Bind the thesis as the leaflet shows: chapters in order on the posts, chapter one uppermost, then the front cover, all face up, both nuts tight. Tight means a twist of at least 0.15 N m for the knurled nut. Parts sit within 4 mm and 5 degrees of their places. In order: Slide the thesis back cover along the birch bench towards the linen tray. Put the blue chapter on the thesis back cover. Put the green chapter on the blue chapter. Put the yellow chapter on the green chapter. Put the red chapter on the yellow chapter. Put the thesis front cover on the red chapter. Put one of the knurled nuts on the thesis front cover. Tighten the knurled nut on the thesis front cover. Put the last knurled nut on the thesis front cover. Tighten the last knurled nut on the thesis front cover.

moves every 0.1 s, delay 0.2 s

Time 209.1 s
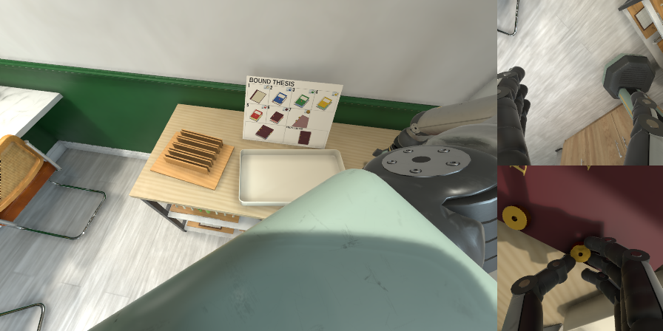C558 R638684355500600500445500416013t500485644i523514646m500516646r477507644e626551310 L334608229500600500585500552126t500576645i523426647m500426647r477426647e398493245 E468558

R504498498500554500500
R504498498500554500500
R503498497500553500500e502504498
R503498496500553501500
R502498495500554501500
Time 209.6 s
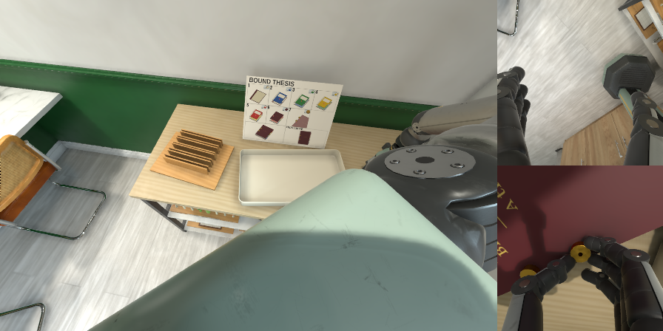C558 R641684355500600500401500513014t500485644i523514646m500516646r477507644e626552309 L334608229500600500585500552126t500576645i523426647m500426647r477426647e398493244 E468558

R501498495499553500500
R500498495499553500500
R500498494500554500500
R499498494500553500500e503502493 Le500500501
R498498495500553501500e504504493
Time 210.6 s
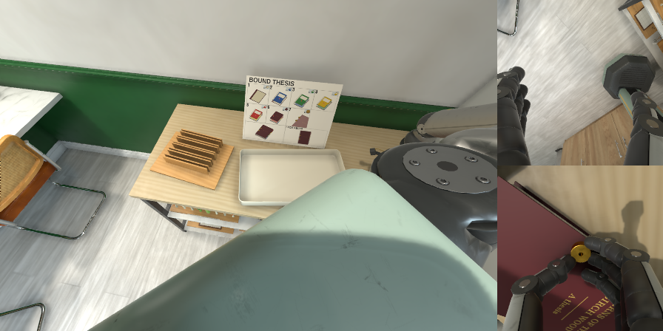C558 R642684352500600500547500588013t500486644i523514647m500517647r477507644e629553305 L334608229500600500585500552126t500576645i523426647m500426647r477426647e398493245 E468558

hold
hold
hold
R499497500501498501500t500505498i500496498m500495498
R499497500501497501500t500501500i500499500m500499500
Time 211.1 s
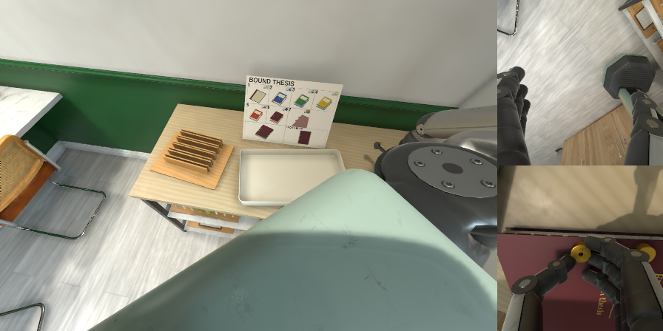C558 R641684351500600500583500556014t500485644i523514647m500517647r477507644e629553304 L334608229500600500585500552126t500576645i523426647m500426647r477426647e398493245 E468558

R499496501500496500500t500499500i500501500m500501500r500501500
R500495501500493500500
R501495501500484500500t500499499i500501499m500501499r500502500
R502496501501474500500r500502500
R502497502501462500500t500496500i500505500m500505500r500506501
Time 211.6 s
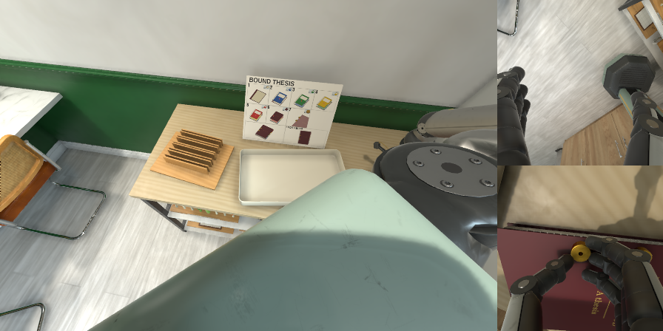C558 R642683351500600500574500567018t500483644i523516647m500519647r477508644e629553304 L334608229500600500585500552126t500576645i523426647m500426647r477426647e398493245 E468558

R502498502500451500500t500492500i500507500m500506500r500511501e498501505
R501499503500447499500m500503500r500511502
R500499503501447499500t500496501i500503500
R499499502500447500500r500504501
R498498503500446500500r500502501
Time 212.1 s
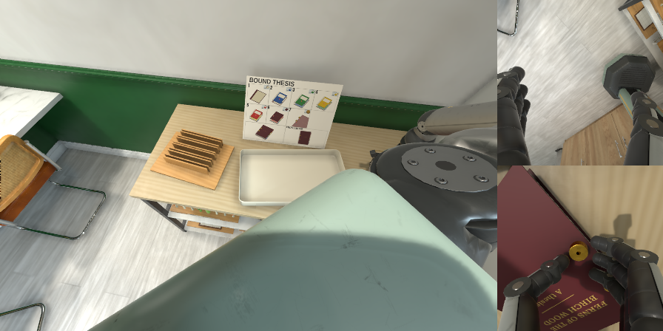C558 R642683353500600500496500600030t500476644i523522646m500523646r477520646e628552306 L334608229500600500585500552126t500576645i523426647m500426647r477426647e398493245 E468558

R498499502501446500500
R498499501501447500500r500501500
R497499501500447500500r500501500
R496499500500447499500
R495499499501447499500
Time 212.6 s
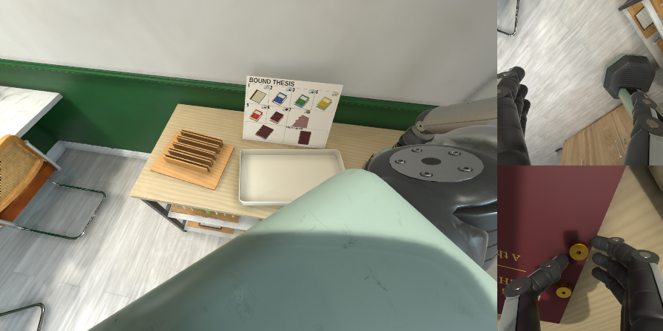C558 R641683355500600500412500548030t500476645i523522646m500523646r477522646e627551309 L334608229500600500585500552126t500576645i523426647m500426647r477426647e398493245 E468558

R495499499500447500500e501500501
R496499498500447500500e500501500
R496499498501447500500e500499500
R497499496501447500500
R497499496500447500500
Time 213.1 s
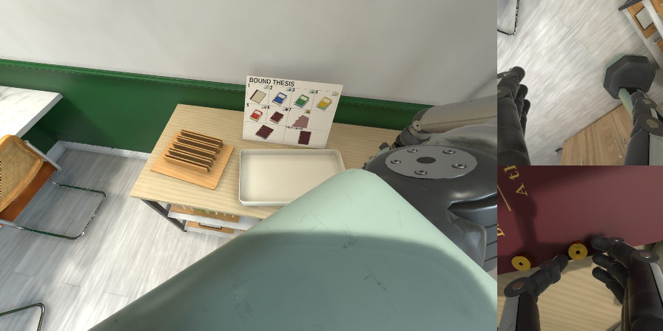C558 R639683355500600500413500451030t500476645i523522646m500523646r477522646e627550309 L334608229500600500585500552126t500576645i523426647m500426647r477426647e398493245 E468558

R498499495500446499500
R498499495501447500500
R499498495501447500500
R500498495500447500500
R501499495500447500500
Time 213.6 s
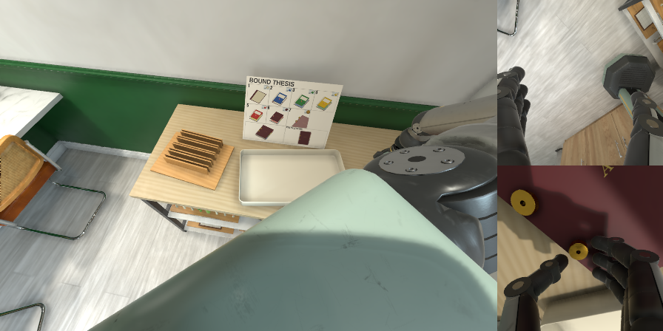C558 R638683353500600500496500400030t500476645i523522646m500523646r477522646e627548309 L334609229500600500585500552126t500576645i523426647m500426647r477426647e398493245 E468558

R502500495501447500500e500499500
R503500495501446500500e500500500
R503501496501446500500e499501502
R503502497500447499500e499501502
R503502498500450499500
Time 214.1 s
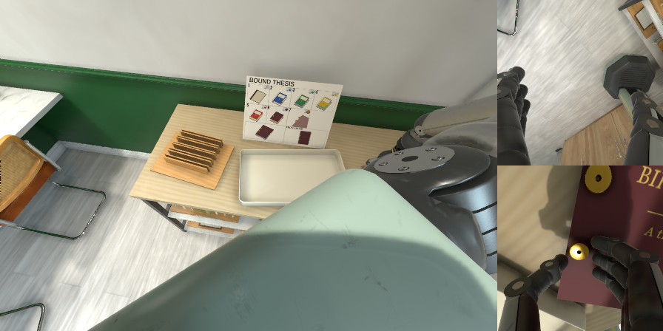C558 R639683351500600500583501444030t500476645i523522646m500523646r477522646e626547310 L334608229500600500585500552126t500576645i523426647m500426647r477426647e398493245 E468558

R502501498500469500500
hold
R500499499501498500500
hold
hold
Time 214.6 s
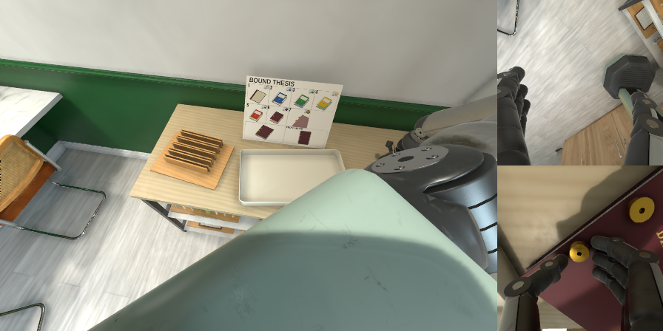C558 R640684350500600500599500489030t500476645i523522646m500523646r477522646e626548311 L334608229500600500585500552126t500576645i523426647m500426647r477426647e398493245 E468558

R499499499500502500500t500502500i500499500m500499500r500499500
R499499499500503500500t500506500i500496500m500495500r500495500
R498500500500504500500
R498500500500506500500t500506500i500496500m500495500r500495500
R498499500500515500500t500505500i500496500m500495500r500495500
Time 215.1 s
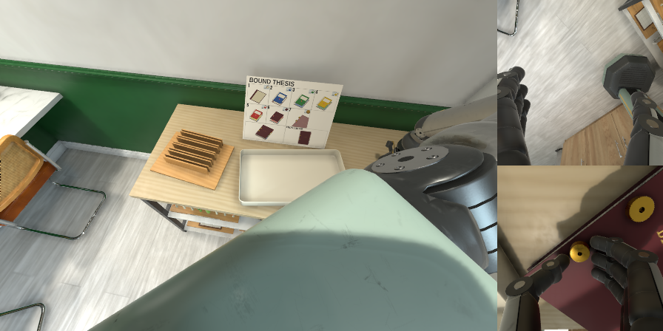C558 R640684351500600500599500486024t500479645i523520646m500521647r477520646e626548311 L334608229500600500585500552126t500576645i523426647m500426647r477426647e398493245 E468558

R497499500500526500500i500496500m500499500r500496500
R497499500500539500500t500501500i500499500r500499500
R497500501500548500500t500506497i500499499m500496498r500499499
R497500503500552500500t500511495i500496498m500493497r500496498
R498499504500553500500t500515493i500493497m500491497r500494497
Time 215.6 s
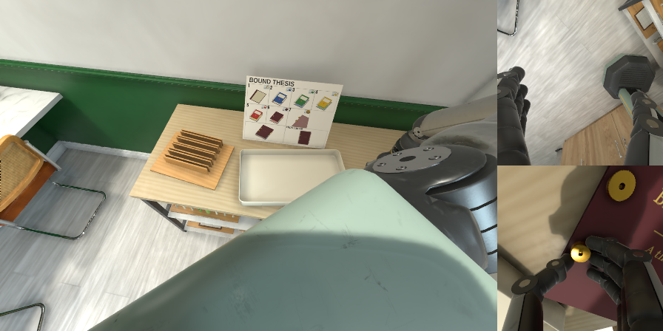C558 R639684351500600500581500441017t500484645i523516646m500518647r477515646e626548311 L334608229500600500585500552126t500576645i523426647m500426647r477426647e398493245 E468558

R500498503500554500500t500513494r500495498
R501498503500553500500t500512495i500492498
R502498502500553500500r500498500
R503498502500553500500m500492498
R503498501500553500500e502505498
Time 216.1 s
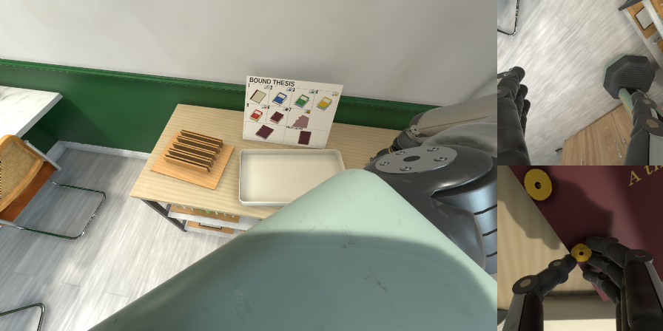C558 R638685354500600500493500400012t500487643i523516646m500516646r477509644e626549311 L334608229500600500585500552126t500576645i523426647m500426647r477426647e398493245 E468558

R504498500500554500500
R504498499500553500500
R504498498499554500500
R504498497499554500500
R504498497500554500500
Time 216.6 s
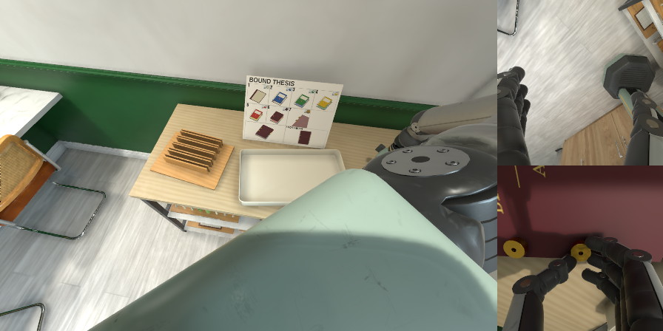C558 R640684355500600500407500462012t500487644i523515646m500516646r477508644e626551310 L334608229500600500585500552126t500576645i523426647m500426647r477426647e398493244 E468558

R503498496500554500500
R503498495500553500500
R502498495500553501500
R501498494500553501500t500511496
R500498494500553500500e503502495
